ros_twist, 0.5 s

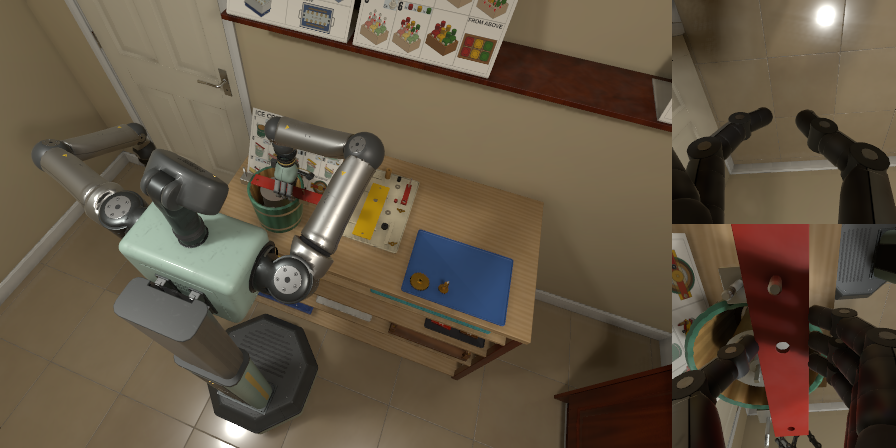R 462 -25 271, -1 0 -100, -100 -1 1, 39, tips 0 -30 145, 23 27 146, 0 26 147, -23 27 146. L 419 545 52, 1 1 -100, -99 15 -1, 19, tips 0 19 145, 23 -102 129, 0 -17 147, -23 -103 129. Base. Camera -236 -436 1327, 50 17 -85, 36 -93 3

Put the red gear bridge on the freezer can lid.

right_twist: {linear: {x: 0.045, y: 0.090, z: -0.008}, angular: {x: 0.00, y: 0.00, z: 0.00}}
right_gripper: {position: 0.024}
right_thumb: {thumb_x: 0.000, thumb_y: 0.000, thumb_z: 0.000}
right_index: {index_x: 0.000, index_y: 0.000, index_z: 0.000}
right_middle: {middle_x: 0.000, middle_y: 0.000, middle_z: 0.000}
right_ring: {ring_x: 0.000, ring_y: 0.000, ring_z: 0.000}
left_twist: {linear: {x: 0.000, y: 0.001, z: -0.001}, angular: {x: 0.00, y: 0.00, z: 0.00}}
left_gripper: {position: 0.019}
left_thumb: {thumb_x: 0.000, thumb_y: 0.000, thumb_z: 0.000}
left_index: {index_x: 0.000, index_y: 0.000, index_z: 0.000}
left_middle: {middle_x: 0.000, middle_y: 0.000, middle_z: 0.000}
left_ring: {ring_x: 0.000, ring_y: 0.000, ring_z: 0.000}
cmd_vel: {linear: {x: 0.000, y: 0.000}, angular: {z: 0.000}}
